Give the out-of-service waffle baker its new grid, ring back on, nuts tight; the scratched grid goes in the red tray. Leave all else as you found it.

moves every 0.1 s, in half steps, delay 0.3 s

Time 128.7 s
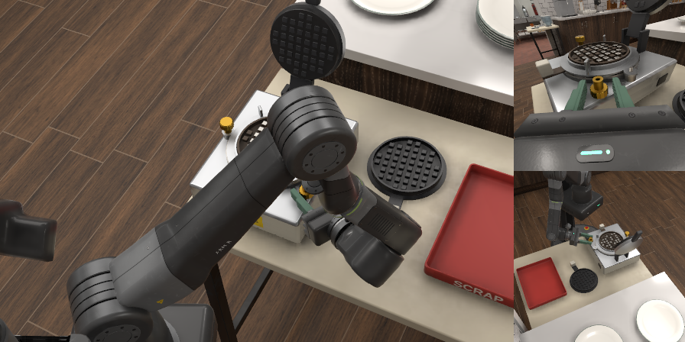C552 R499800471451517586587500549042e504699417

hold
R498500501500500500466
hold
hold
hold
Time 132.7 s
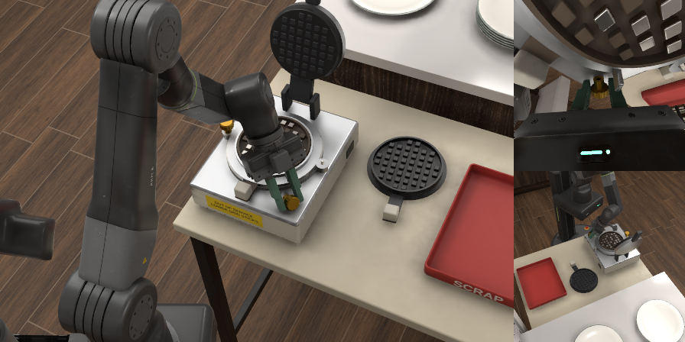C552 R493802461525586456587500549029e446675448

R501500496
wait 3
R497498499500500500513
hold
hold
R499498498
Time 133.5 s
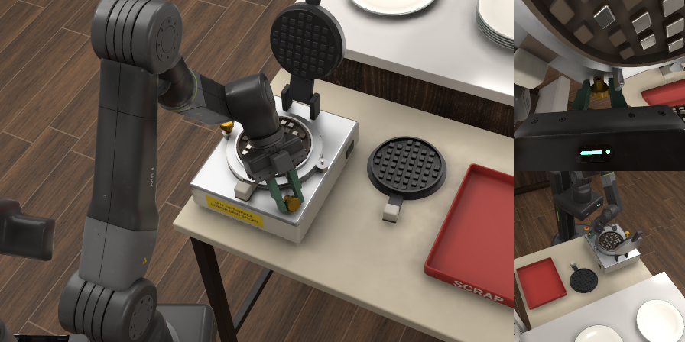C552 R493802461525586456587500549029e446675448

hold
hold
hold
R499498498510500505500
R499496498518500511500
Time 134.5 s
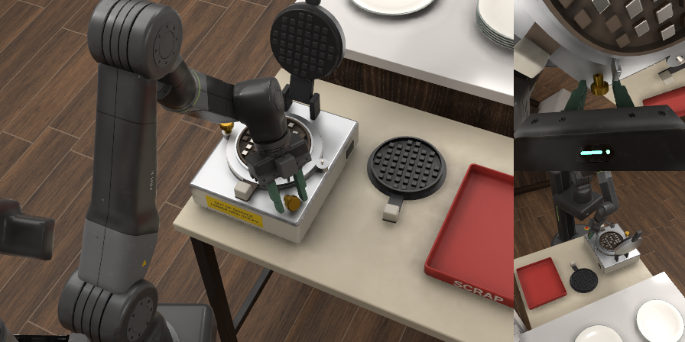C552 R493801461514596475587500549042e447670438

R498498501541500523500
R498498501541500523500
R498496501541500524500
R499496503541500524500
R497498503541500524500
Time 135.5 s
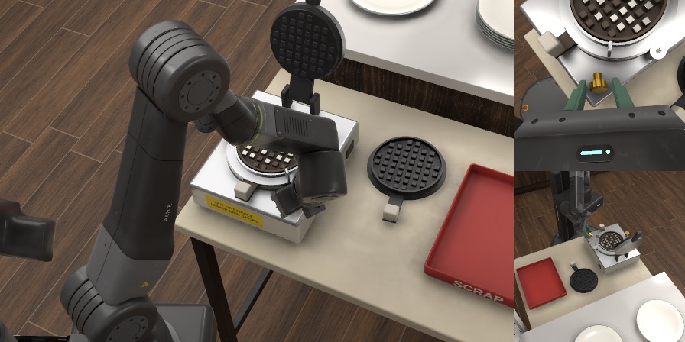C552 R493800462472582550587500549042e467669419

R496500501531500517500
R498500501526500515500
R497500499518500511500
R497500499510500505500
hold
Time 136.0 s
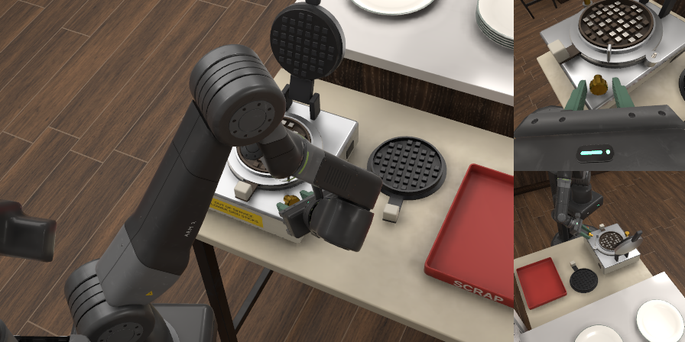C552 R493801462460558571587500549042e483678415

hold
hold
hold
R498500501
R496500501
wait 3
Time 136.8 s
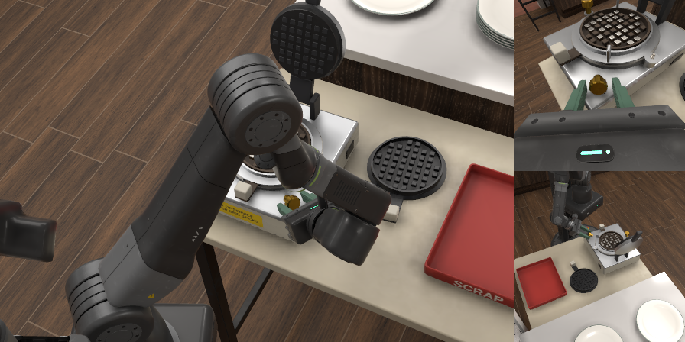C552 R493801462459553574587500549042e486680415

R498500501501500502460
R498500501501500502460
R499500498500500500460
hold
R498498501499500498490
R498498501500500500490
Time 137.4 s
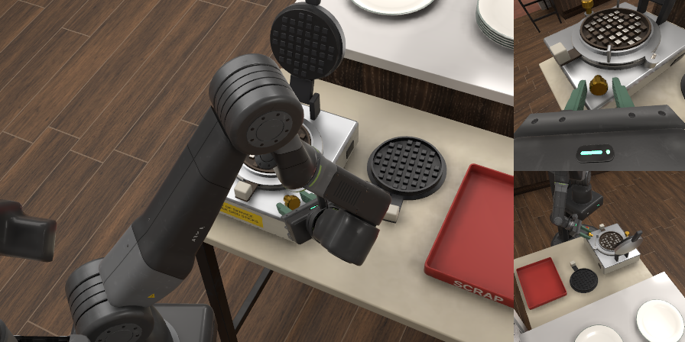C552 R493801463458553574587500549034e486681415

R498500501500500500490
hold
hold
hold
hold
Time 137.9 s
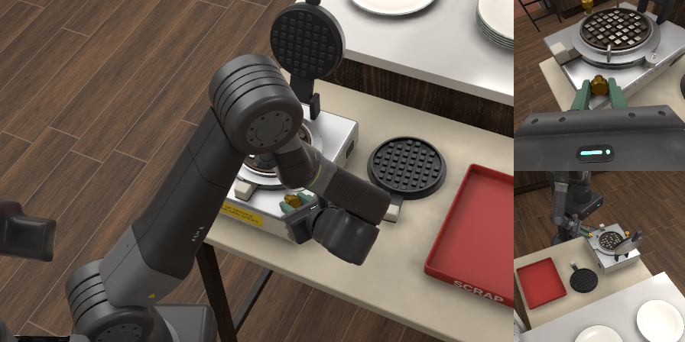C552 R493801462458553574587500549029e486681415

R499494496492500496500
R499488496482500491500
R497486497474500485500
R497490497467500481500
R499494496462500479500
R499496496459498477500
R499494498459500476500
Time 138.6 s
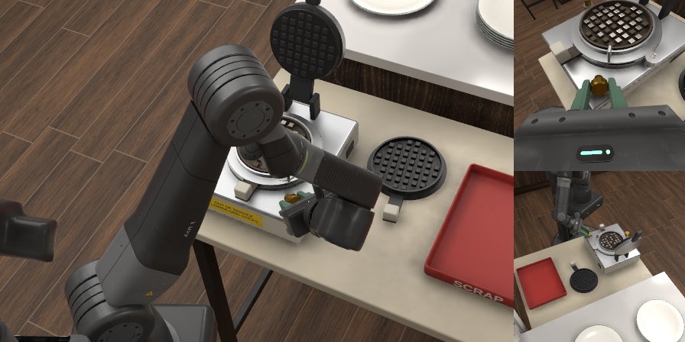C552 R493799462463567565587500549029e474673416

R499494498459500476500
R497496497459500477500
R497498497459500477500
R497500499459500476500
R498500501460500475500
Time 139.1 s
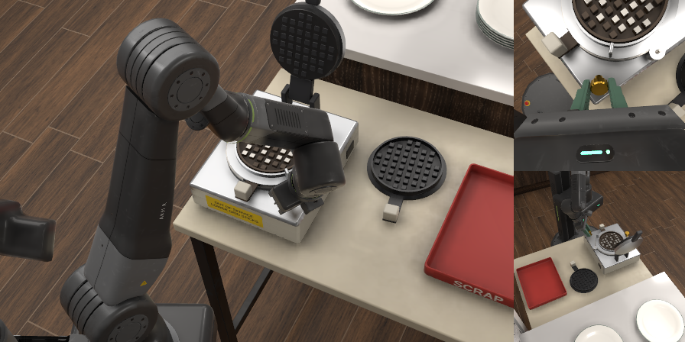C552 R493798461480592533587501549029e456665421

R498500501464500478500
R497500499467500481500
R497502499477500486500
R497504499486500490500
R499510498492500494500
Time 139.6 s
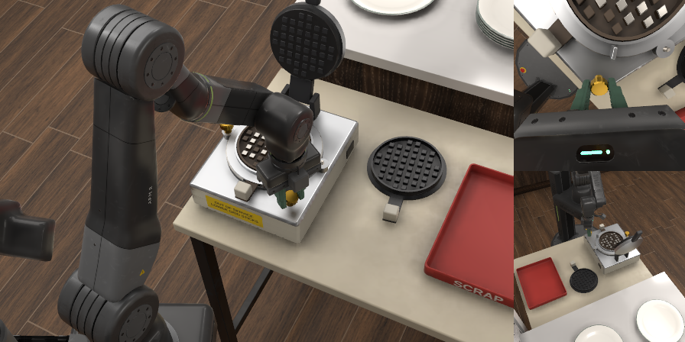C552 R493798461501600497587501549029e447666429

R497512499492500496500
R497508499
hold
hold
R499498498500500500500
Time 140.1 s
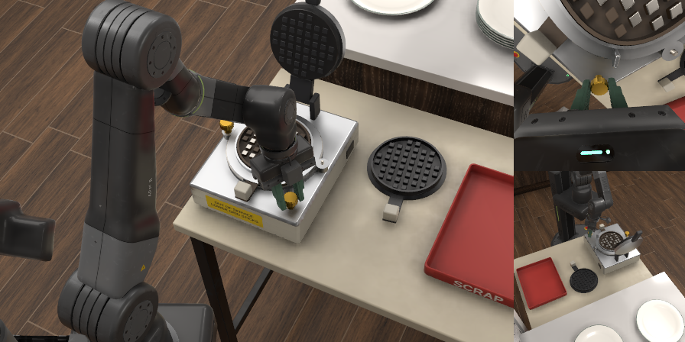C552 R493800461509598485587500549029e447668434

hold
hold
hold
R497498499500500500517
hold
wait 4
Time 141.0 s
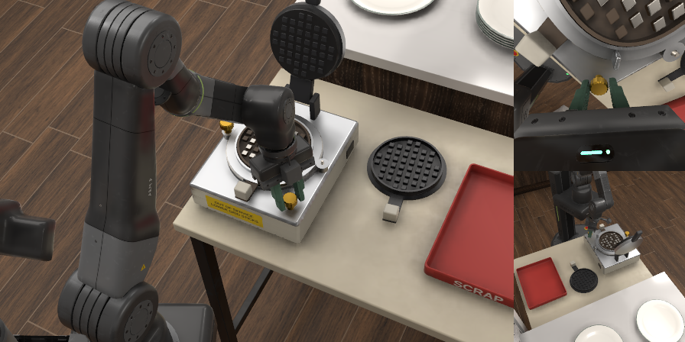C552 R493800461509598485587500549046e447668434

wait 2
R497482499502504499500
R497462503502510499500
R484448522504516499500
R469446546506518500500
R456462565507516502500
R448484580507514502500
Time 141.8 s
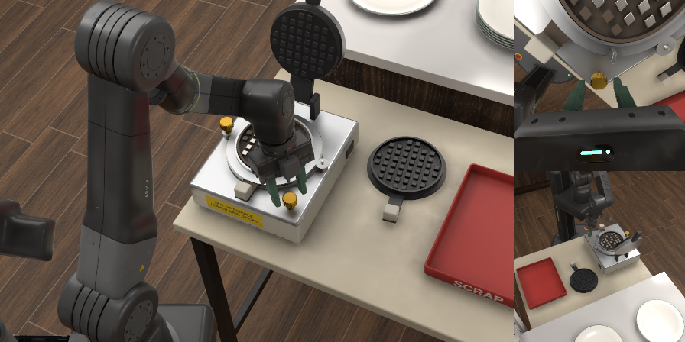C552 R491793463508599486590499543046e444665430

R443494585508514504500
R442496586509512503500
R443496585509512503500
R443496585510512505500
R445496585510510505500
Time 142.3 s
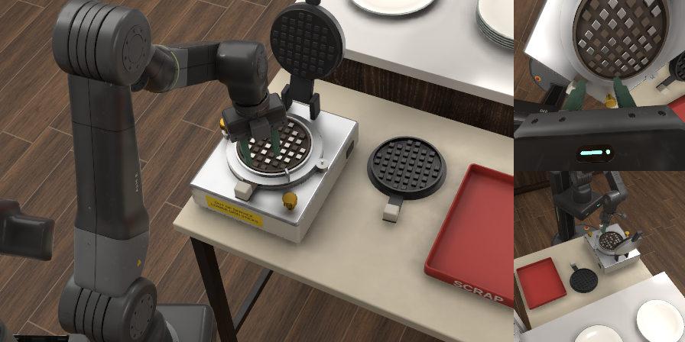C552 R477788485505600492595498530046e437666434

R448496580508510504500
R458498560506510504500
R471498541505506503500
R487498519504502501500
hold
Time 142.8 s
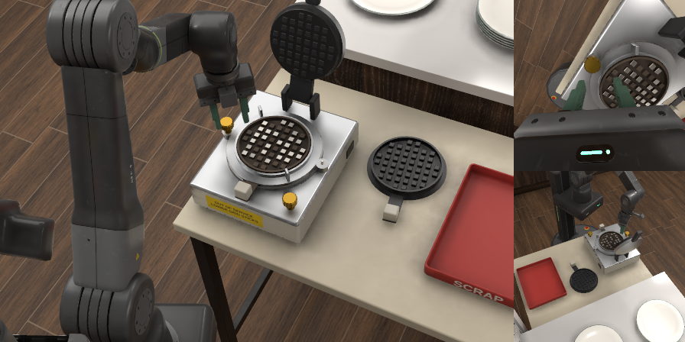C552 R463787507501600498598500520046e432670443

R499498498
hold
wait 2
R501498497
hold
hold
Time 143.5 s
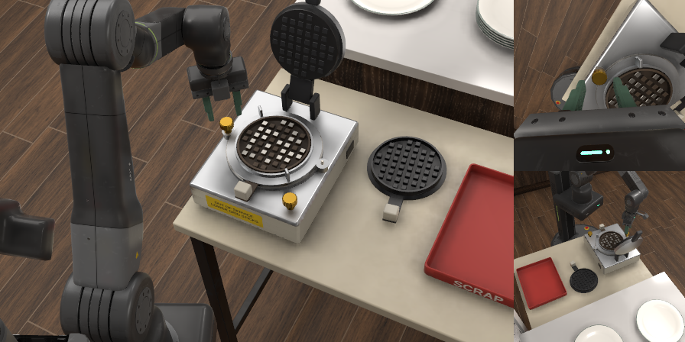C552 R461787509500600500598500519046e431670444

R499498498
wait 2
R499516498500510500500
R499534498500518500500
R499540498500520500500
R499534498500518500500
R499520498500512500500
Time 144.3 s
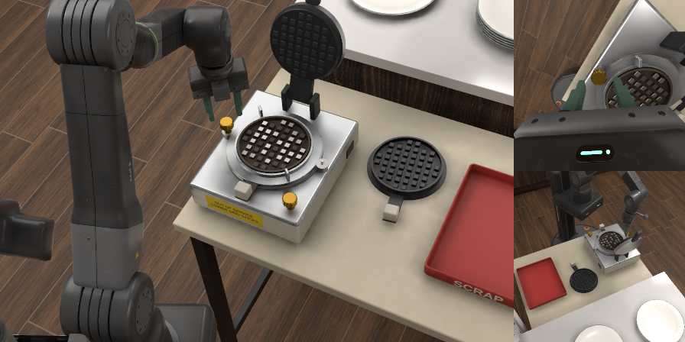C552 R461788509500600500599500516046e432670445

hold
hold
R499498498500500500460
R499498498500500500460
R499498498500500500460
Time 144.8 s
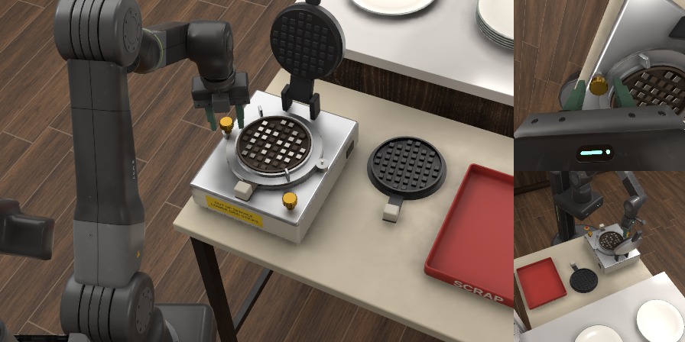C552 R461796509500600500600500503046e433673449

R499498498500500500460
R502498499502500499471
hold
hold
hold
hold
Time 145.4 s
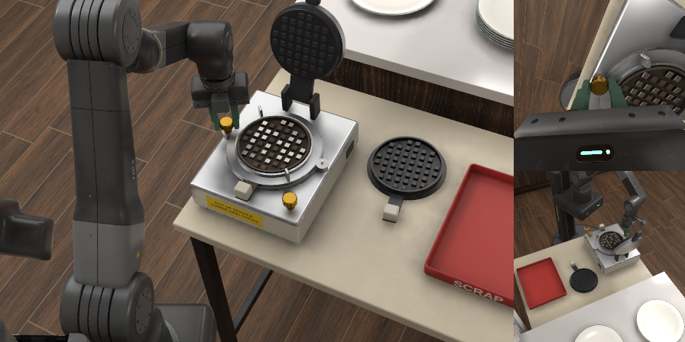C552 R461796509500600500600500503029e433673449

hold
R502498499500454500500
R502498499500406500500
R502498499500392500500
R499498498500392500500
R499498498500390500500
R499498498500390500500
R501498497500392500500
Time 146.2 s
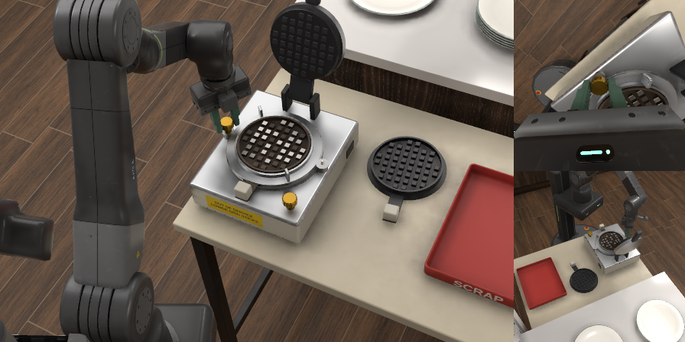C552 R461796509500600500578500563029e433673449

R501498497500392500500
R501498497500392500500
R499498498500392500500
R499498498500392500500
R499498498501392502500
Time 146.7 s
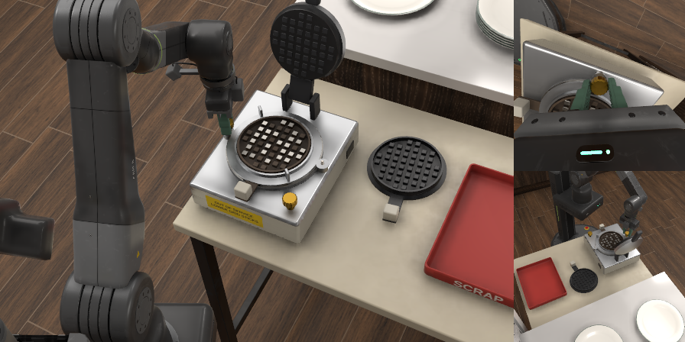C552 R461796509500600500495500600029e433673449

R501498497501392502500
R501498497500390500500
R501498497500390500500
R501498497500392500500
R501498497500392500500
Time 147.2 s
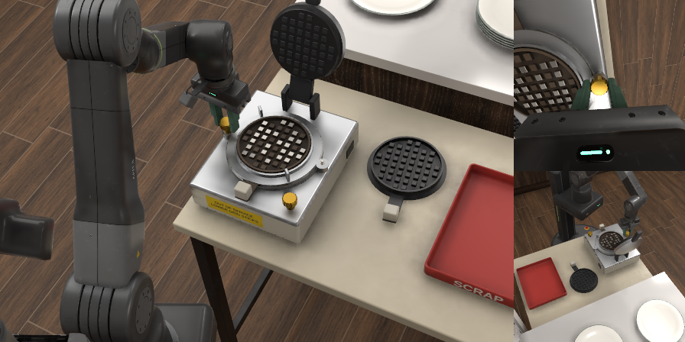C552 R461796510500600500407500536029e432673449

R501498497500392500500
R501498497500392500500
R501498497500392500500
R501498497500392500500
R501498497500392500500
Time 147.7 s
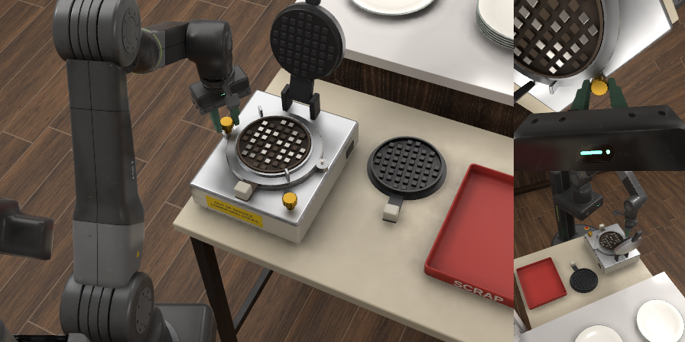C552 R461796510500600500422500438029e432673449

R501498497500392500500
R501498497500392500500
R501498497500392500500
R501498497500392500513
R501498497500392500500
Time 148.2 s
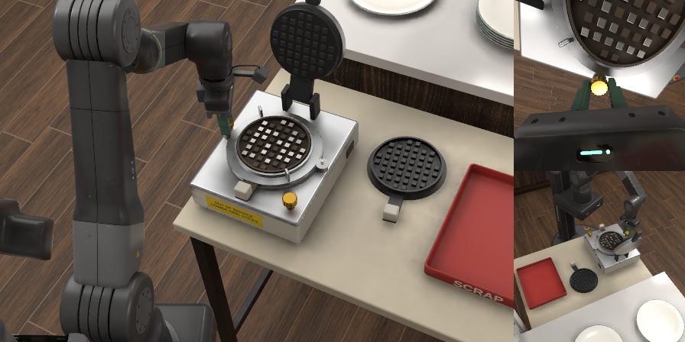C552 R461796509500600500514500401029e432673448

R502498499500400500500
R502498499500438500500
R499500498
R499500498500498500500
hold
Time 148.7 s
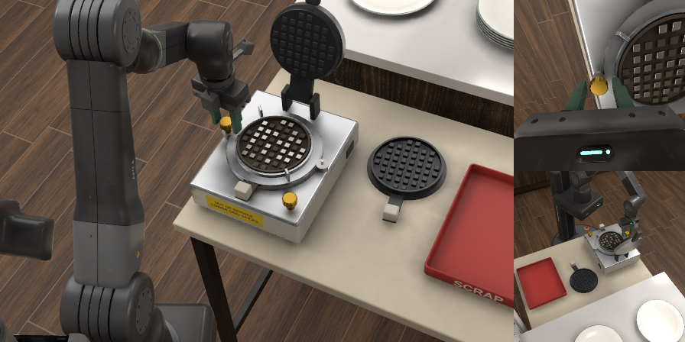C552 R461795509500600500587500450042e433673448

R499498498500500500500
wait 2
R499498498500546500500
R499498498500592500500
R499498498500608500500
R497498499500608500500
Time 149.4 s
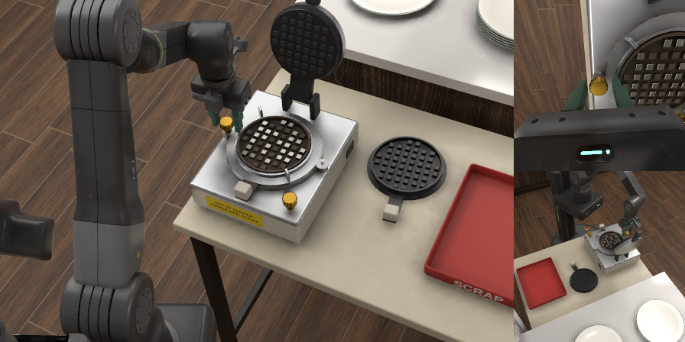C552 R462796509500600500591500459042e433673449

R497500499500608500500
R499500498500608500500
R499498498500608500500
R499498498500608500500
R499498498500608500500
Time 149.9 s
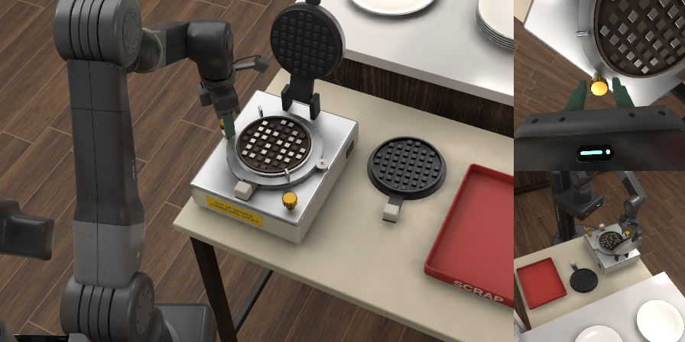C552 R461796509500600500507500400042e433673449

R499500498500608500500
R499498498500608500500
R499498498500608500500
R499498498500608500500
R499500498500608500500
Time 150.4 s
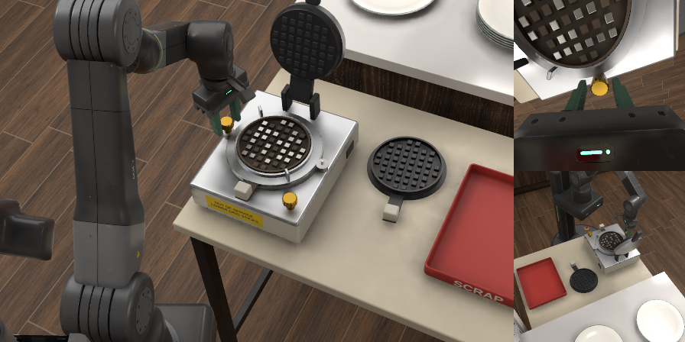C552 R461796509500600500417500444042e433673448

R499500498500608500500
R499498498500608500500
R499498498500608500500
R500498500500608500500
R500498500501608502500
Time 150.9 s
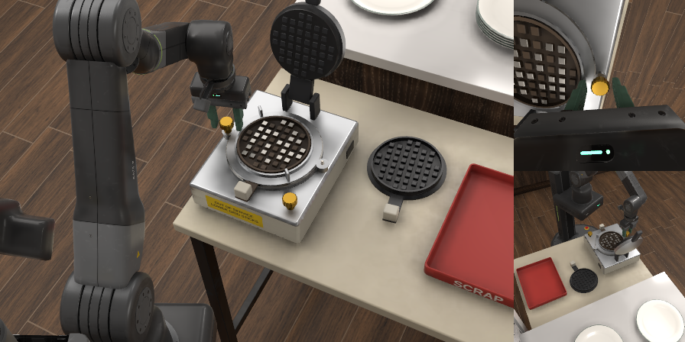C552 R461796509500600500406500533042e432673448

R499498498501608502500
R499498498500608500500
R499500498500608500500
R497500499500608500500
R499498498500608500500
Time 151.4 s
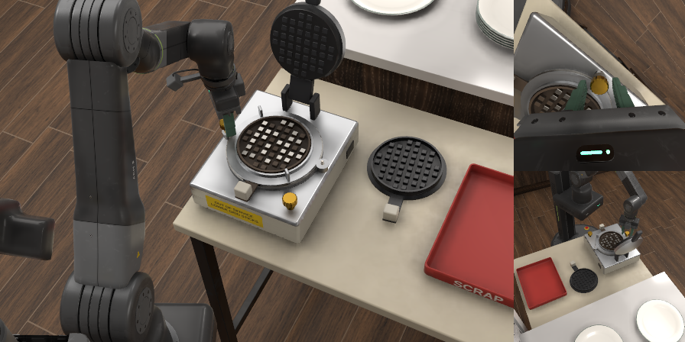C552 R462795509500600500491500600042e433673448

R499498498500608500500
R499498498500608500473
R499498498500608500500
R499498498500600500500
R499500498500562500500
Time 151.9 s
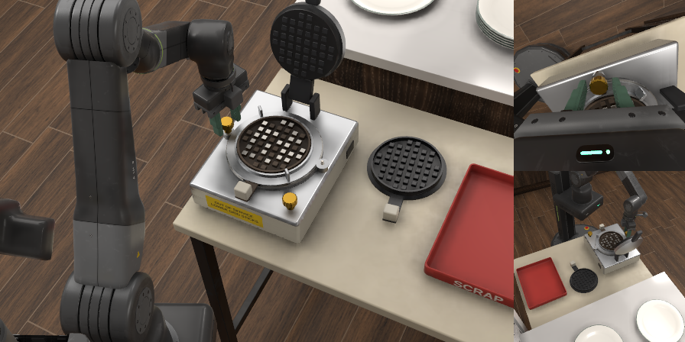C552 R461795509500600500582500558042e433673449

R500500500499520498490
R500500500499502498490
R502500499500492500490
R502500499502452499500
R502500499502412499500
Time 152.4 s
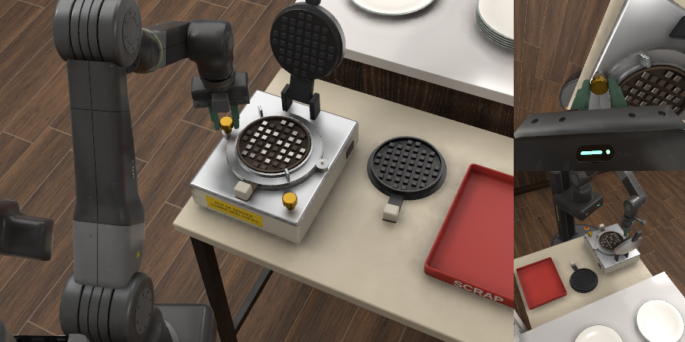C552 R461795509500600500600500503029e433673449

R500500500502394499500
R500500500502390499500
R500500500502390499500
R500500500502390499500
R499500498500390500500
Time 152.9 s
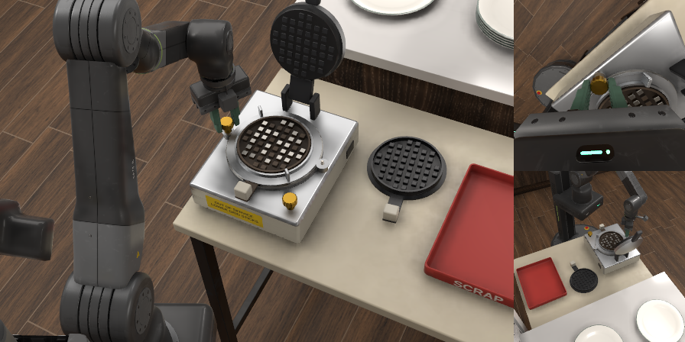C552 R461795509500600500584500554029e433673449

R499500498500392500500
R499500498501392502500
R499500498501392502500
R499500498500392500500
R499500498502392499500
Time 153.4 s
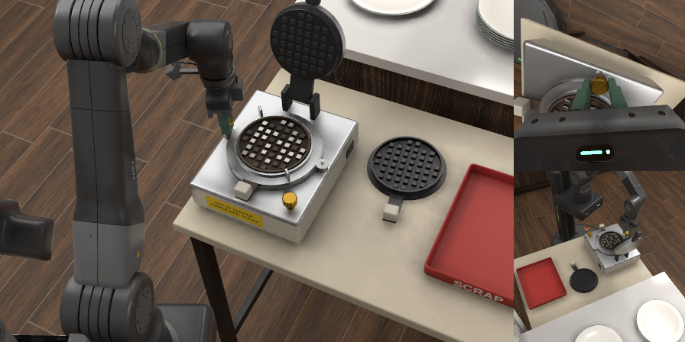C552 R461795509500600500484500599029e433673449

R499500498501392502500
R501500497501392502500
R501500497500392500500
R501500497500392500500
R501500497501392502500
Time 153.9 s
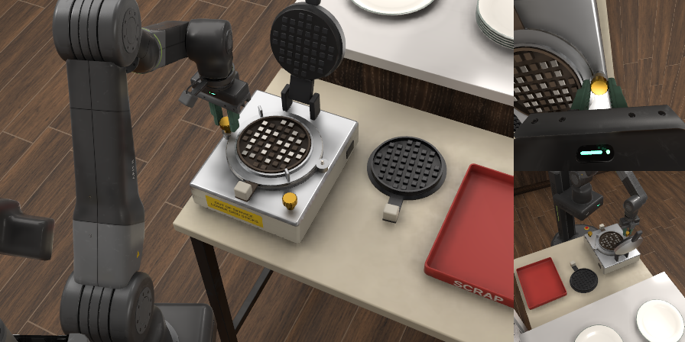C552 R461795510500600500407500536029e432673449

R501500497501392502500
R501500497500392500500
R501500497500392500500
R501500497500392500500
R501500497500392500500
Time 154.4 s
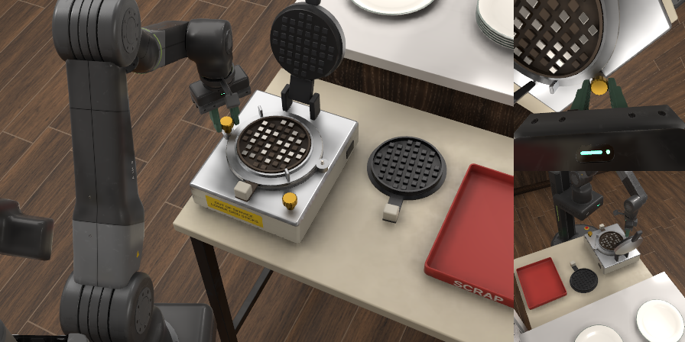C552 R461795510500600500421500438029e432673449

R501500497500392500500
R501500497500390500500
R501500497500390500500
R502500499500392500513
R502500499500392500500
